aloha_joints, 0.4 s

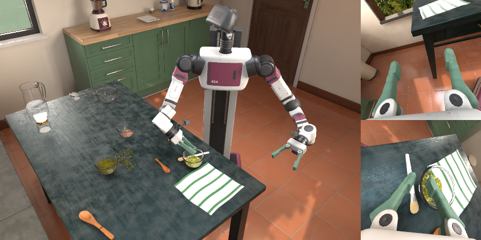R joints 23 21 109 70 -99 115, 470 -141 50, 13 74 -66, 97 6 25, 25. L joints -2 39 78 -68 50 -87, 468 298 15, 69 -63 -36, -68 -73 0, 100. Torso joints 648. Camera 1538 -83 963, -82 -9 -57, -10 99 -1
[-0.027, 0.689, 1.354, -1.186, 0.872, -1.518, 1.00, 0.398, 0.368, 1.901, 1.223, -1.733, 2.008, 0.25, 0.648]

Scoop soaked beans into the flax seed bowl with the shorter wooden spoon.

[-0.027, 0.689, 1.355, -1.186, 0.871, -1.518, 1.00, 0.405, 0.381, 1.912, 1.238, -1.735, 2.027, 0.25, 0.648]
